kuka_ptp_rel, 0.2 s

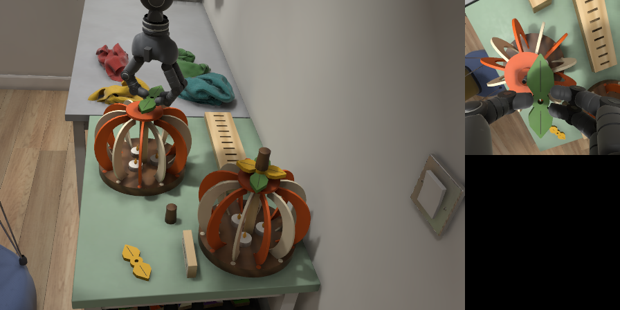R joints 116 31 -116 119 -69 13 -159, 659 -112 243, 1 0 -100, 90 -43 1, 23, tips 0 -25 158, 15 20 160, -15 20 160. Torso joints 693. Base. Camera 579 -1171 830, 23 79 -57, 97 -19 13

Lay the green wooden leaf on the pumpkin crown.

PTP_REL {A1 -0.53, A2 -2.14, A3 1.09, A4 0.44, A5 -0.34, A6 -0.10, A7 4.43}
GRIP(8.1)
